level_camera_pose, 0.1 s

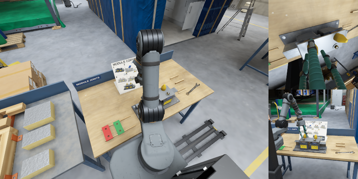R 121 665 541, 29 96 0, 49 -14 86, 62. Base. Camera 1637, 0 76 66, 100 0 0
R530666385529596500549486586062 B500500500

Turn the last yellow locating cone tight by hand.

R530667385514599500550493586062
